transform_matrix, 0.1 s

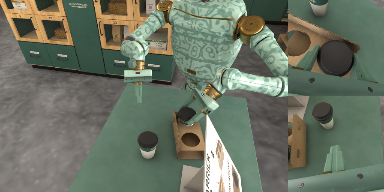R 663 31 132, 51 44 -74, 66 -75 1, 0. L 571 202 81, 54 -42 -73, -61 -79 0, 73. Base. Camera 1121 464 666, -58 -51 -63, -64 77 -3
right matrix: 0.554 0.661 0.506 0.663 0.495 -0.750 0.438 0.031 0.669 0.008 -0.743 0.132; gripper: 0.000
left matrix: 0.579 -0.609 0.542 0.571 -0.444 -0.793 -0.418 0.202 0.684 0.001 -0.729 0.081; gripper: 0.073
base: 0.000 0.000 0.000

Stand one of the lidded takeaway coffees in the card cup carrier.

right matrix: 0.555 0.661 0.506 0.663 0.495 -0.750 0.438 0.031 0.669 0.008 -0.743 0.132
left matrix: 0.577 -0.609 0.543 0.571 -0.450 -0.793 -0.412 0.201 0.682 -0.007 -0.732 0.080; gripper: 0.086
